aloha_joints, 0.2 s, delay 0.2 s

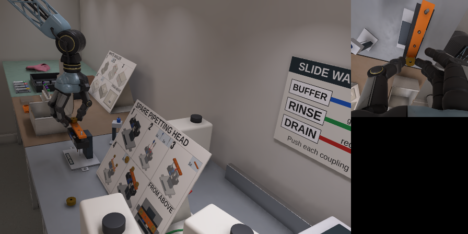R joints -36 39 -44 106 34 50 133, 695 40 154, -1 0 -100, -92 -39 1, 21, tips 0 -21 177, 30 46 178, 0 23 178, -30 46 178. Torso joints 476. Camera 636 -1048 592, 38 85 -37, 92 -37 8
[-0.630, 0.679, -0.760, 1.853, 0.598, 0.866, 2.318, 0.13, 0.000, -0.021, 0.177, 0.030, 0.046, 0.178, 0.000, 0.023, 0.178, -0.030, 0.046, 0.178, 0.476]

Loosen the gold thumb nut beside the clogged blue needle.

[-0.494, 0.611, -0.564, 1.856, 0.433, 0.808, 1.640, 0.04, 0.000, -0.008, 0.172, 0.030, 0.046, 0.178, 0.000, 0.004, 0.171, -0.030, 0.046, 0.178, 0.476]
